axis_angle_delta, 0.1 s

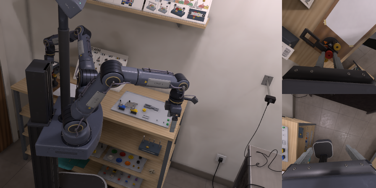R 527 -188 359, 0 0 -100, 0 -100 0, 110. L -280 605 151, 0 0 -100, 26 -97 0, 26. Base. Camera 272 -1218 1136, 7 85 -52, 99 -1 13

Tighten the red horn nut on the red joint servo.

right position: 0.0 0.0 0.0; rotation: 0.80 -0.60 0.01 0.1
left position: 0.0 -0.1 -0.1; rotation: 0.00 0.00 -1.00 15.0; gripper: 4.1
base: 0.0 0.0 0.0
